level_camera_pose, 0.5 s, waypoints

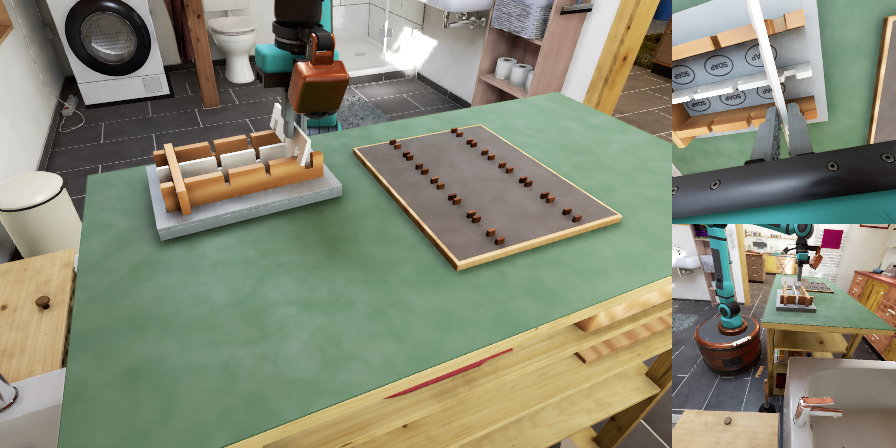R -64 289 614, -8 100 -4, 91 9 41, 10. Base. Camera 1253, 0 62 79, 100 0 0
R484572403492600496591509541010 B500500500

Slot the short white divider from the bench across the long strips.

R481572402500600499591500541003
